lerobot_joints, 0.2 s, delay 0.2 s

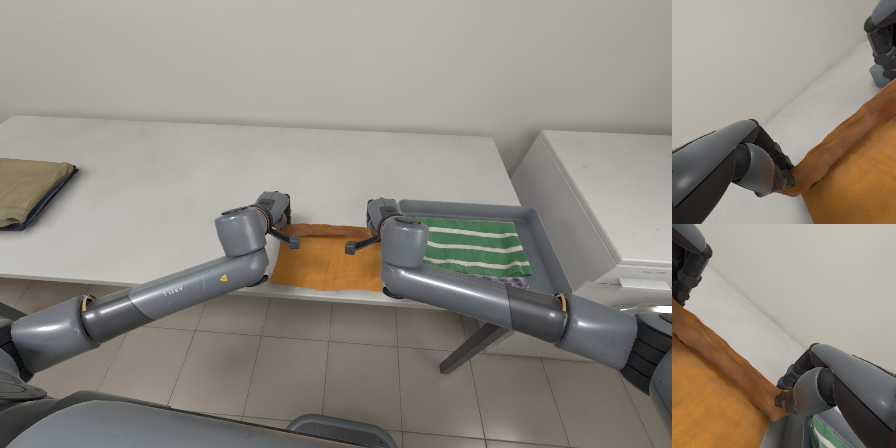R joints 41 42 -74 108 -1 -63 82, 565 -15 905, 25 5 -97, 95 18 25, 0, tips 16 44 123, 24 54 126, 6 52 126, -13 47 121. L joints 11 56 -45 118 -3 -56 71, 550 204 908, 25 1 -97, -97 0 -25, 0, tips 16 -39 124, 24 -51 125, 6 -50 125, -13 -48 121. Torso joints 719. Base. Head 9 52. Camera 125 11 1467, 61 9 -78, 15 -99 0
{"right_j1.pos": 41.1, "right_j2.pos": 41.7, "right_j3.pos": -73.7, "right_j4.pos": 107.9, "right_j5.pos": -1.1, "right_j6.pos": -62.5, "right_j7.pos": 81.7, "right_grip.pos": 0, "right_thumb_x.pos": 16.4, "right_thumb_y.pos": 43.6, "right_thumb_z.pos": 123.1, "right_index_x.pos": 24.1, "right_index_y.pos": 53.8, "right_index_z.pos": 125.8, "right_middle_x.pos": 5.6, "right_middle_y.pos": 52.4, "right_middle_z.pos": 125.7, "right_ring_x.pos": -12.6, "right_ring_y.pos": 47.2, "right_ring_z.pos": 121.1, "left_j1.pos": 11.2, "left_j2.pos": 56.0, "left_j3.pos": -45.3, "left_j4.pos": 118.5, "left_j5.pos": -3.0, "left_j6.pos": -56.4, "left_j7.pos": 70.6, "left_grip.pos": 0, "left_thumb_x.pos": 15.5, "left_thumb_y.pos": -38.9, "left_thumb_z.pos": 124.5, "left_index_x.pos": 23.8, "left_index_y.pos": -50.7, "left_index_z.pos": 124.9, "left_middle_x.pos": 5.6, "left_middle_y.pos": -50.0, "left_middle_z.pos": 125.2, "left_ring_x.pos": -12.6, "left_ring_y.pos": -47.7, "left_ring_z.pos": 121.1, "t1.pos": 718.7, "forward.pos": 0.0, "left.pos": 0.0, "turn_left.pos": 0.0, "pan.pos": 8.6, "tilt.pos": 51.6}

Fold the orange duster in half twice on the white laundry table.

{"right_j1.pos": 33.1, "right_j2.pos": 42.0, "right_j3.pos": -76.1, "right_j4.pos": 106.8, "right_j5.pos": -24.2, "right_j6.pos": -59.6, "right_j7.pos": 92.3, "right_grip.pos": 0, "right_thumb_x.pos": 19.3, "right_thumb_y.pos": 59.7, "right_thumb_z.pos": 116.4, "right_index_x.pos": 23.1, "right_index_y.pos": 39.7, "right_index_z.pos": 119.9, "right_middle_x.pos": 5.6, "right_middle_y.pos": 44.7, "right_middle_z.pos": 121.8, "right_ring_x.pos": -13.0, "right_ring_y.pos": 47.1, "right_ring_z.pos": 121.2, "left_j1.pos": -0.4, "left_j2.pos": 52.1, "left_j3.pos": -43.6, "left_j4.pos": 115.9, "left_j5.pos": -29.1, "left_j6.pos": -47.9, "left_j7.pos": 81.8, "left_grip.pos": 0, "left_thumb_x.pos": 19.4, "left_thumb_y.pos": -61.7, "left_thumb_z.pos": 115.9, "left_index_x.pos": 22.9, "left_index_y.pos": -37.2, "left_index_z.pos": 120.4, "left_middle_x.pos": 5.6, "left_middle_y.pos": -43.0, "left_middle_z.pos": 121.4, "left_ring_x.pos": -13.1, "left_ring_y.pos": -47.6, "left_ring_z.pos": 121.1, "t1.pos": 718.7, "forward.pos": 0.0, "left.pos": 0.0, "turn_left.pos": 0.0, "pan.pos": 8.6, "tilt.pos": 51.6}
